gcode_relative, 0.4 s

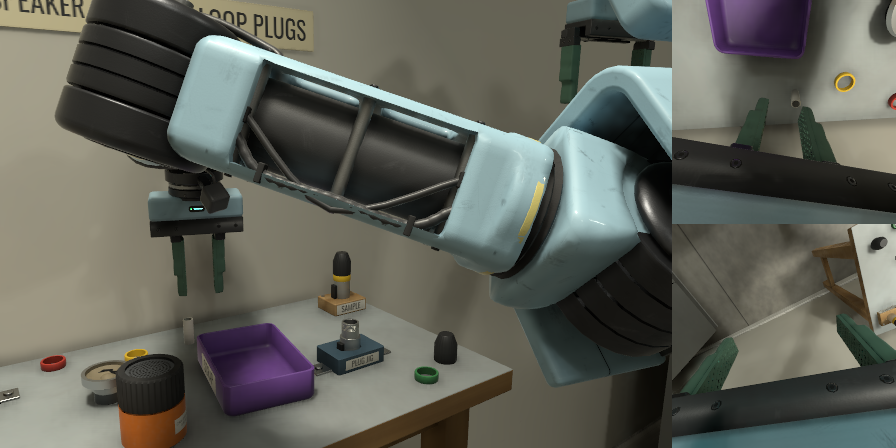R 428 -59 329, 0 0 -100, 0 100 0, 110. L 540 481 86, 8 -1 -100, 8 100 -1, 34. Base. Camera -152 555 298, 92 -35 -19, -36 -93 0

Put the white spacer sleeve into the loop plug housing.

T2 G91 G1 X9.4 Y13.3 Z-12.8 A-0.3 B-0.6 C5.4 S34.4
